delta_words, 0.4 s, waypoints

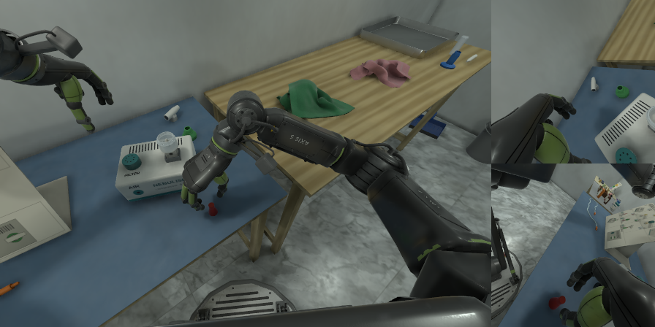R -83 420 230, 0 100 0, -87 0 -50, 36, tips 15 22 124, 24 72 126, 6 72 125, -10 40 66, -21 39 60. L -323 275 363, 0 100 0, 7 0 -100, 75, tips 15 -1 125, 24 -92 126, 6 -92 125, -10 -40 66, -21 -39 60. Base. Camera 491, 0 78 62, 100 0 0

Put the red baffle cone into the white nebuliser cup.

R right 1 down 28 tipaway 0 close 16t500507500i500490500m500492500r500500500l500500500 L right 0 tipaway 0t500500500i500500500m500500500r500500500l501500499 B500500500
